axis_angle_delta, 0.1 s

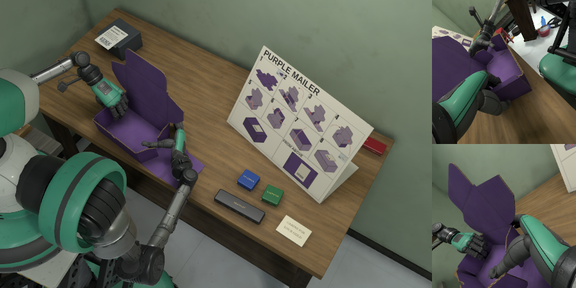R 465 -73 867, 16 98 -11, 99 -15 6, 96, tips 15 -19 119, 21 112 120, 4 113 121, -13 114 118, -28 109 99. L 476 107 828, 0 -1 -100, 22 98 -1, 14, tips 15 -33 124, 21 -62 125, 4 -62 125, -13 -63 122, -27 -63 109. Base. Camera -241 -602 2103, 50 22 -84, 41 -91 0

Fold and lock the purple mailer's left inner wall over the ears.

right position: 0.3 -0.2 1.0; rotation: 0.12 0.99 0.12 8.7; thumb: 0.0 -0.1 -0.1; index: 0.0 0.1 0.0; middle: 0.0 0.1 -0.1; ring: 0.0 0.1 -0.1; little: -0.1 0.2 -0.2
left position: 0.0 0.0 0.0; gripper: 1.3; thumb: 0.0 -0.1 0.0; index: 0.0 0.0 0.0; middle: 0.0 0.0 0.0; ring: 0.0 0.1 0.0; little: 0.0 0.0 0.0
base: 0.0 0.0 0.0
